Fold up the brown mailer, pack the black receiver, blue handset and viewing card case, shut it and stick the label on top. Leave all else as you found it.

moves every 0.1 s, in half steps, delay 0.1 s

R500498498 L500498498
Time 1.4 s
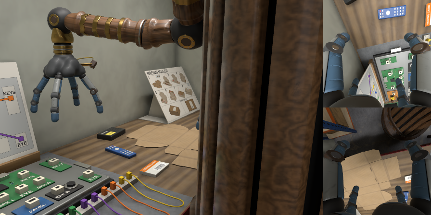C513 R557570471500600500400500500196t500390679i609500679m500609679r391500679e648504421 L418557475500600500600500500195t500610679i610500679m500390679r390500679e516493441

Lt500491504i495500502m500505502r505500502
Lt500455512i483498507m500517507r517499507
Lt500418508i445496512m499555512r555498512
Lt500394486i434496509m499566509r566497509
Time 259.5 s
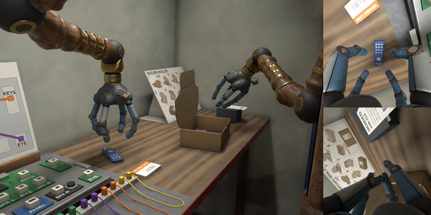C513 R572569583452576545463529412000t500527661i532505689m499535690r468504690e614549453 L456581484500600500472500404091t500557679i554500678m500446678r446500678e428486386

Rt500502499 L492508504t500498501i499500501m500501501r501500501
L495508504t500497500i496500500m500503500r504500500
Lt500504502i509500503m500490503r491500503
Rt500501499 L500498500m500494501
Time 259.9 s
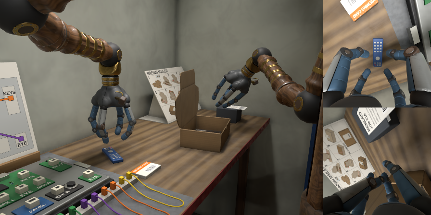C513 R572569583452576545463529412000t500527661i532505689m499535690r468504690e614549453 L454584485500600500472500404074t500549678i545500678m500455678r455500677e428487387

Rt500501499m500498500
hold
hold
Rm500496499
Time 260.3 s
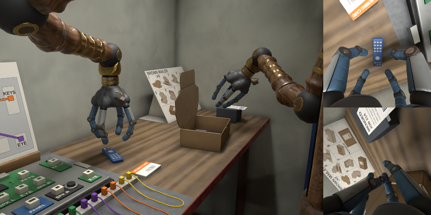C513 R572569583452576545463529412000t500527661i532505689m499536691r468504690e614549452 L453584485500600500472500404081t500550679i550500679m500450679r450500679e428487387

Rt500501499 L504498498
L506498499
hold
Rt500500499
hold
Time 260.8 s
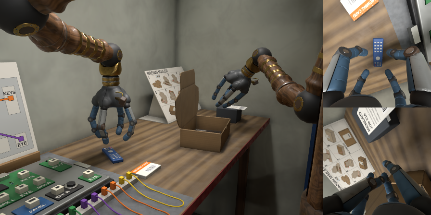C513 R572569583452576545463529412000t500527661i532505689m499535690r468504690e614549453 L454584485500600500472500404081t500550679i550500679m500450679r450500679e428487387

Rt500500499 L501502498
Rt500502498 L501530498500502500500
L500560497e514524511
Rt500503498 L501560498
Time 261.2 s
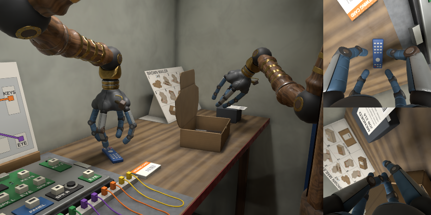C513 R572569583452576545463529412000t500526661i532505689m499535690r468504690e614549453 L454589485500600500471500404081t500550679i550500679m500450679r450500679e429488387

L501542498
Rt500502499 L501534498
L501530498
Rt500501499m500498500 L503518500
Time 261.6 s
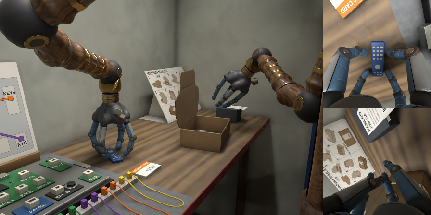C513 R572569583452576545463529412000t500527661i532505689m499535690r468504690e614549452 L453599485500600500471500404081t500550679i550500679m500450679r450500679e432493389

hold
L501504498t500494500i495499500m500504500r504500500
Rt500500499 Lt500489500i489499500m500510500r510500500
Rt500499500 Lt500487500i488499500m500511500r512500500
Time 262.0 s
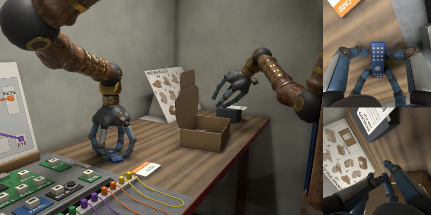C513 R572569583452576545463529412000t500527661i532505689m499536691r468504690e614549452 L453600485500600500471500404077t500548679i549500679m500452679r452500679e433494389

Rt500501499 Lt500488500i488500500m500511500r512500500
Rt500502498m500497499 Lt500494500i495500500m500505500r505500500
Lt500495497i493501497m500506497r506500497
Lt500482491i474501488m500525488r524500488
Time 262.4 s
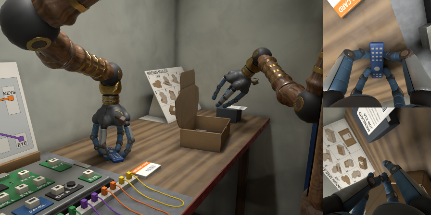C513 R572569583452576545463529412000t500526661i532505689m499535690r468504690e614549453 L453600485500600500471500404060t500539680i540499680m500460679r461500679e433494389

Lt500470484i459501476m500540477r540499477
Rt500502499 Lt500468482i455502472m498542474r543497474
Li458508474m494537478r537492478
Li464516478m489533481r532487481
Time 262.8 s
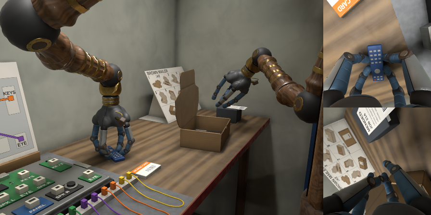C513 R572569583452576545463529412000t500527661i532505689m499535690r468504690e614549453 L453601485500600500471500404041t500532676i528487673m509471673r471509674e433494389

Rt500501499 Li472524483m486530482r533484479
Lt500473484i472526483m486531482r534483479
Rt500499501 L503478500i471527482m485531482r534482478
L503434500i471529482m484531482r534480478e481468498
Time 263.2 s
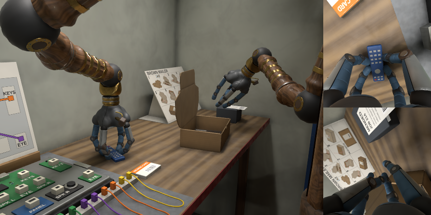C513 R572569583452576545463529412000t500527661i532505689m499535690r468504690e614549453 L454600485500600500471500404041t500532676i527486673m508472674r471509674e433494389

L504402498t500472483i471531481m483531481r534479477e474452495
Rt500501499 L508394496i471533481m482531481r535478477e476454494
L529410489t501472483i471534480m481531480r535477476e482464496
L562444480498498499500t501472483i471536480m480531481r535476476
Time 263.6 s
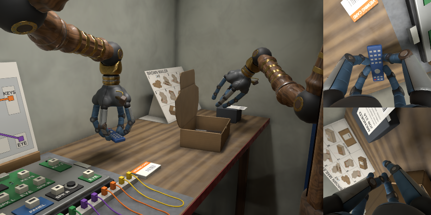C513 R572569583452576545463529412000t500527661i532505689m499535690r468504690e614549452 L455580485500600501471501404041t500532676i527486673m508471674r471508674e428486387

Rt500502499 L589476473498494499500t501472483m479531481r536475475
Rt500501500 L601492472500490500500t501472483m478531480r535474476
Rt500502499 L604496474500486500500
Rt500502498 L605498475498486499500t501472483m477532479r535472475e520532523
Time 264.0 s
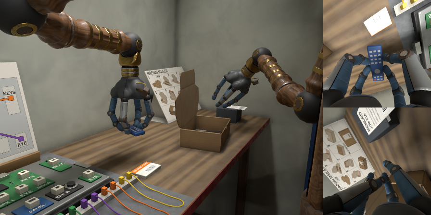C513 R572569583452576545463529412000t500527661i532505689m499535690r468504690e614549453 L474575479500600501477501403041t500531676i527486673m508471674r471507674e428487386

Rt500503497 L605500475498486499500e522532527
Rt500502498 L605500475500484500500t501472483m475532478
Rt500501499m500498500 L604498477500484500500t501472483m475533478
Rt500501498 L602498476498486499500t501472483i472536481m474533478
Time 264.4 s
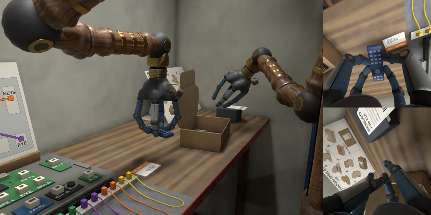C513 R572569583452576545463529412000t500528660i532505689m499536690r468504690e614549453 L497575474500600501489501401041t500531676i527486673m508471674r470508674e433495390

Rm500497499 L602500476498486499500t501472483m473533477r535471475
Rt500501499m500495499 L606500478500486500500t501472483
Rt500500501m500496499 L601498495500484500500t501472483m472533477e549542554
Rt500501500m500498500 L590498527500480500500t502472483i473536481m471533477e557540567
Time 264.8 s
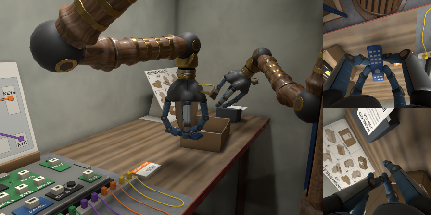C513 R572569583452576545463529412000t500527661i532505689m499536690r468504690e614549453 L520575469500600500501500400041t500531676i527486673m508471674r470508674e442506397

Rt500502498m500497499 L573500559498480499500t502472483e562536574
Rt500501498 L550500582498480499500t502472483e558522575
Rt500502498 L534498593500480500500t502472483e551508575
Rt500500499m500498500 L528498598503482500500t502472483e547500572
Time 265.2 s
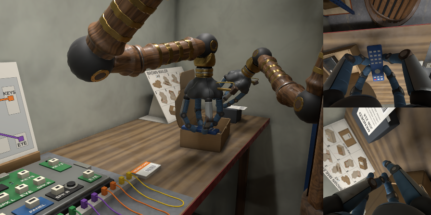C513 R573569583452576545463529412000t500527661i532505689m499535690r468504690e613549453 L534575484500600498517498401041t500531676i527486673m508471674r471508674e455513413

Rt500504496 L527498599503482500500t502472483e549494571
Rt500500499m500498500 L527498599503482500500t502472483e549490571
Rt500501499m500496499 L528498601504482501500t502472483e549484571
Rm500496499 L527498602506482499500t502472483e549480571
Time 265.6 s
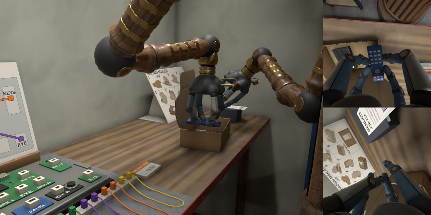C513 R573570583452576545463529412000t500527661i532505689m499536691r468504690e614549452 L541575506500600498531498405041t500531676i527486673m508471674r471508674e467512431

L520496582506486499500t502472483i472536481e539480554
L508496539t502472483
Lt502472483
L494496498503500500500t502472483
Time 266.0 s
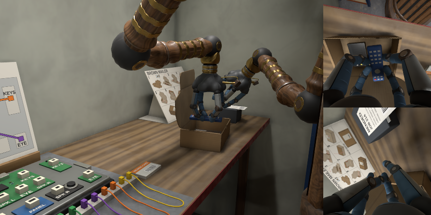C513 R573570583452576545463529412000t500527661i532505689m499535690r468504690e614549452 L545575520500600499539499408041t500531676i527486673m508471674r470508674e476508442

L497496498503500500500t502472483
L498514499503502500500t502472482
L495552496502510501500t502472482
L495578494500514500500t502472483
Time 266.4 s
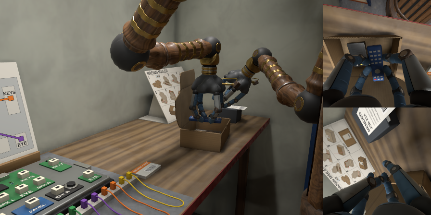C513 R573569583452576545463529412000t500527661i532505689m499535690r468504690e614549452 L544578520500600500537500407041t500531676i527486673m508471674r471508674e475509441

L496582495t502472483e511520489
L497566498t502472483e512514494
L500544497t502472483e509512495
L501528496t502472483e508508496
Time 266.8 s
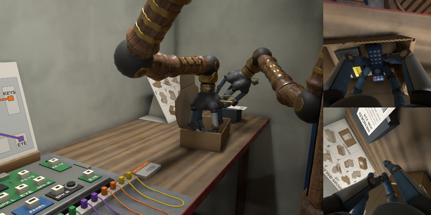C513 R573569583452576545463529412000t500527661i532505689m499535690r468504690e614549453 L544595519500600499533499406041t500531676i527486673m508471674r471508674e478513439

L500522497t502472483
L500518497t501484491i480518490m488524487r525488486
L500508497t500498500i498502500m498502500r502498500
Lt500501500i501500500m500499500r499500500
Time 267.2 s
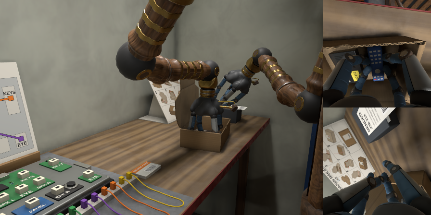C513 R573569583452576545463529412000t500527661i532505689m499535690r468504690e614549452 L543599520500600500533500406042t500532676i527486673m508471674r470509675e480515438

Li501500500m500498500r499498500
L501504496t500501499i502501500m499498500r499498500
Lt500502499i502501500m499497500r498498500
Lt500510501i513504503m496487503r489496502
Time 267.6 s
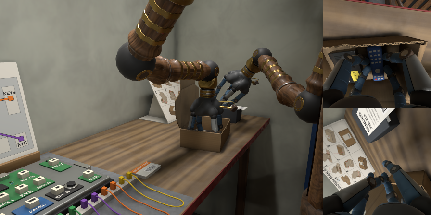C513 R573570583452576545463529412000t500527661i532505689m499535690r468504690e614549453 L543599520500600500533500406045t500534676i529485674m509470674r468510675e480515438

Lt500514502i518509504m495482504r484495503
Lt500516503i516513504m494480505r484491503
Lt500513502i508510502m493481504r493494502
Lt500510501i502505501m492485503r499497501
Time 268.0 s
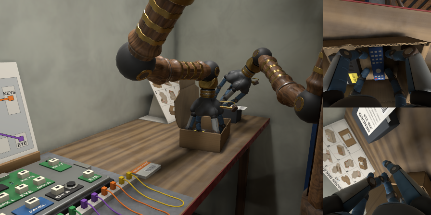C513 R573569583452576545463529412000t500527661i532505689m499535690r468504690e614549452 L544599520500600501533501406073t500548678i546496678m504455677r452502678e480515438

Li500502501m493490503
Lt500501500i500501500m499498500r501499500
Lt500485496i481501494m501520494r520499493
Lt500471490i464501484m501538485r537499484
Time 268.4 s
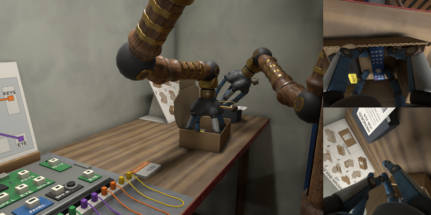C513 R573569583452576545463529412000t500527661i532505689m499535690r468504690e614549452 L544599520500600500533500406085t500552679i546499678m499448679r453500679e480515438

L501480496t500467486i458500477m501545477r543500477
L500434497t500507503i514502504m499490504r487498504
L498404493500498500500t500514506i519505506m496481508r481495506e474472510
Rm500498499 L494398482500494500500t500517506i522509507m495476509r476491507e469474507
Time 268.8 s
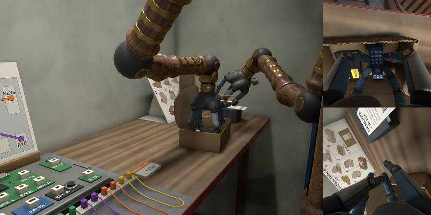C513 R573569583452576545463529412000t500527661i532505689m499535690r468504690e614549452 L544591519500600500533500406056t500540676i537496676m503464675r465504675e478514438

L488416460500484500500t500508502i511503502m498490502r489498502e471492485
Rm500499500 L480450428499470502500t500501499i501500499m499499499r499500499e470520451
Rm500501500 L474480406497460500500t500500499i499499499m500500499r500501499e472540425
Rm500499500 L471500397498456499500m500499499e480550408
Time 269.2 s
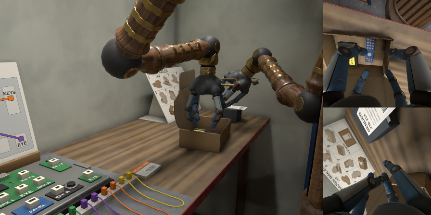C513 R573570583452576545463529412000t500527660i532505689m499536690r468504690e614549453 L540576508500600501548501412082t500551679i552500679m500449679r449500679e471513433

L469508397497454500500t500503500i502500500m500497500r497500500e484548404
L470510398497454500500r498500500e470524415
Rt500502499m500498500 L469510400497454500500t500504500i504500500m500496500r497500500e452500425
L462510402497452500500e439478432
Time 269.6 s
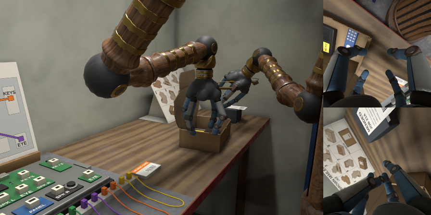C513 R573569583452576545463529412000t500527660i532505689m499536690r468504690e613549453 L534577486501600502575500434087t500554679i553500679m500447679r446500679e465522412

Rt500501499m500497500 L449510409496452502500t500503500i504500500m500496500r496500500e437472428
Rt500502498m500495499 L428510423497450500500t500503500e453486410
L414510438497448500500t500503500i504500500m500496500r496500500e470500398
Rt500501499m500496499 L407510453497450500500t500503500r497500500e482500400
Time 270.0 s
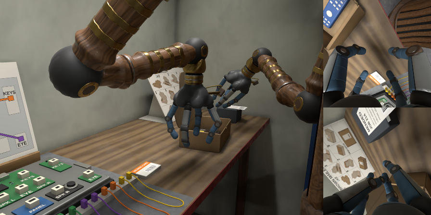C513 R572570583452576545463529412000t500527661i532505689m499536691r468504690e613549453 L520580468500600502594500467096t500558679i558500679m500443679r442500679e452519393

Rm500496499 L403510462497450500500t500503500i504500500m500496500r496500500e488498407
L401512464497450500500t500503500m500496500r496500500e493498411
Rm500497499 L403510462497452500500t500504500i504500500m500496500r496500500e498498415
Rt500501499 L404508463497452500500t500504500i504500500m500496500r496500500e504496420
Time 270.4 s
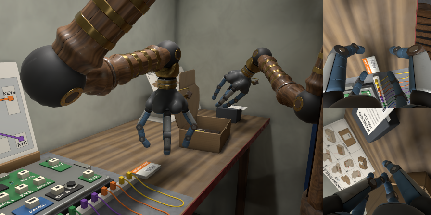C513 R572569583452576545463529412000t500527661i532505689m499535690r468504690e613549453 L499582459500600501600500505104t500562679i561500679m500438679r438500679e449518370

L424508471499460502500e505498441
Rm500498500 L463504486
L492500497
Rm500498500 L503498500499500502500
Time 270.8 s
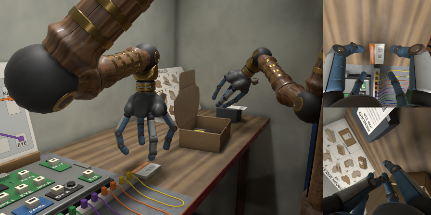C513 R572569583452576545463529412000t500527661i532505689m499536690r468504690e613549453 L485583454501600500596499527110t500565679i565500679m500435679r435500679e450518357

Rm500496499 L503498500
Rt500503497m500496499 L498514499
L493548499502498501500
Rt500503497 L491564498
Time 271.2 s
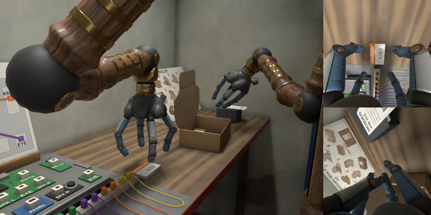C513 R572569583452576545463529412000t500528660i532505689m499536690r468504690e613549453 L485586455500600500596500528110t500565679i565500679m500435679r435500679e450518357

Rt500501498 L494552498
Rm500497499 L498538499
Rt500502498 L501534498
Rm500498500 L503528500e502502504
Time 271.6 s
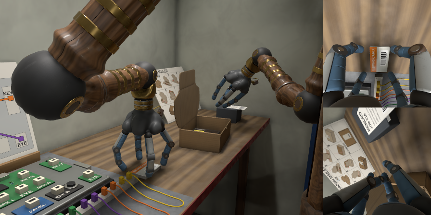C513 R572569583452576545463529412000t500527660i532505689m499535690r468504690e613549453 L484598455500600500596500528110t500565679i565500679m500435679r435500679e453520355

Rm500499500
L501506498t500497500i498500500m501502500r502500500
Rm500497499 Lt500492500i492500500m501508500r508500500
Lt500487500i488500500m501512500r512500500
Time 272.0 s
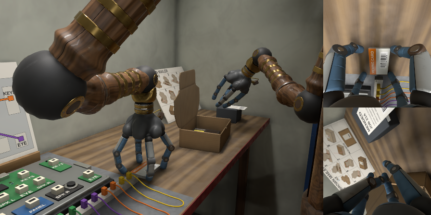C513 R572569583452576545463529412000t500528660i532505689m499536690r468504690e613549453 L484600455500600500596500529108t500563679i564500679m500435679r435500679e453520355

Rm500498500 Lt500488499i488500500m500512500r512500500
Rm500499500 Lt500494499i495500500m500506500r511500500
Lt500499500i499500500m500505500r505500500
Rm500497499 Lm500505500r505500500
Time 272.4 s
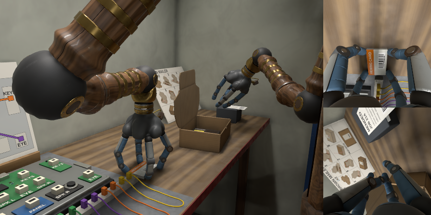C513 R572569583452576545463529412000t500528660i532505689m499537690r468504690e613549453 L483600455500600500596500528089t500553679i555500679m500444679r445500679e453520355

Lt500495499i493500499m500507499r506500499
Rm500498500 Lt500481494i474500492m500525492r525500492
Lt500469488i457500482m500542482r542500482
Lt500467485i452502477m498545478r545498478
Rm500496499 Lt500474489i460509483m492535485r534490485
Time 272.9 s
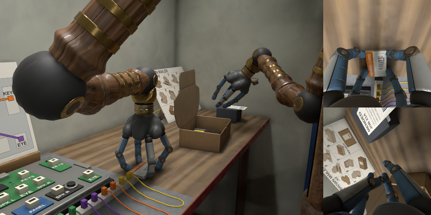C513 R572569583452576545463529412000t500528660i532505689m499537691r468504690e613549453 L484601455500600501596500528070t500545677i549491677m507456676r457509675e453521355

Lt500482493i470519488m488523491r521481492
Rm500496499 Lt500490497i479525493m486514496r509475498
Lt500496499i488524497m485506499r502476500
L501494498t500501501i496520500m485499501r496481502
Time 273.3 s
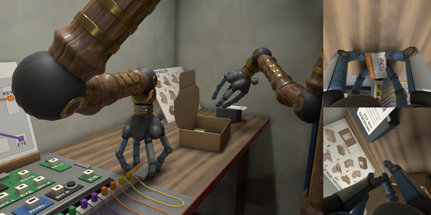C513 R572569583452576545463529412000t500528660i532505689m499536690r468504690e613549453 L483601455500600501596500529067t500543676i546487676m509457676r461512675e453520355

L503460500t500503501i499517501m487497501r494483502
L504418501t501500500i502513501m489497501r496489501
Rm500498499 L510400503500502500500t500497499i500511500m491501500e481484518
L521404509498508499500t500490497i493512498m491509497r508492498e479484534
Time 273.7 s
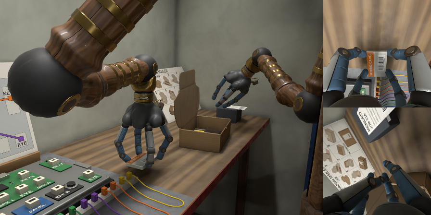C513 R572569583452576545463529412000t500528660i532505689m499536690r468504690e613549453 L484589455500600501596500528084t500552679i550496678m503449679r450502678e452519355

Rm500499500 L547428524497520500500t500482495i482511494m492521493r520494494e483492561
Rm500499500 L573456537499532502500t500474490i468510487m493533486r533494487e490500584
Rt500497503 L590480544500538500500t500473490i467510486m493534486r534494486e499506596
Rm500499500 L593494547500540500500t500475491i469511488m492531488r530493488e508508600
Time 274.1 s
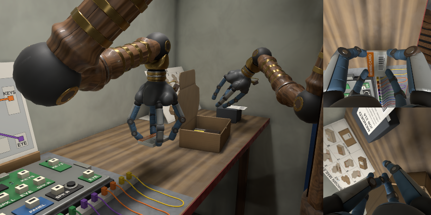C513 R572569583452576545463529412000t500528660i532505689m499537690r468504690e613549453 L496575461500600500599500510081t500550678i550497678m503450678r451502678e448517366

Rm500499500 L593498547500540500500t500478492i471512489m491529489r528492489e515506601
Rt500501499m500498500 L594498545500540500500i473513490m491528490r527492490e519502599
Rt500501499m500497500 L593498547501538498500t500479492i474514490m490527490r526491490e525500598
Rt500501499m500496499 L592498548501538498500e528498598
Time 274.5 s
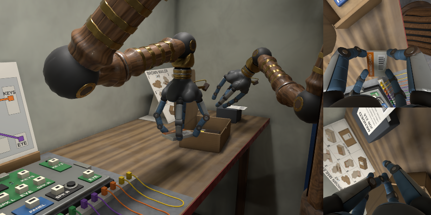C513 R572569583452576545463529412000t500526662i532505689m499536690r468504690e614549453 L516575472499600499598500479081t500550678i550497678m503450678r451502678e451518389

Rt500501499 L581500558501540498500i474515490m490526490e528492601
Rm500496499 L571500568503540500500e530484602
L557498580503538500500t500478492i473516490m489527490r526490490e531474597
L544498590501536498500e529468593
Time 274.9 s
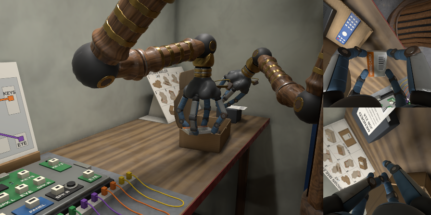C513 R572569583452576545463529412000t500526662i532505689m499535690r468504690e613549453 L534575486499600499587500451081t500551678i550497678m503450678r451502678e458516412

L535498595502536497500e530464589
L531498597504536498500i473517489m488527490r527490490e530462585
L529496596504534498500e536458581
L529496596503534500500e541458578
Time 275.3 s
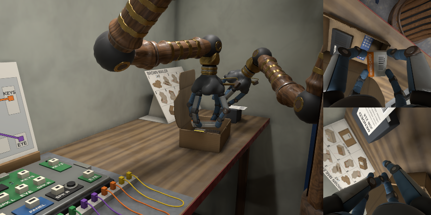C513 R573569583452576545463529412000t500526662i532505689m499535690r468504690e614549453 L542575507499600499570500429081t500551678i550498678m502450678r451502678e466508434

L528496598503534500500i474518489m487526490r526489489e545456576
L529498596502534497500e550458572
L529498596504534498500e557458567
L526496594504532498500i473519489m487527490r527488489e560460559
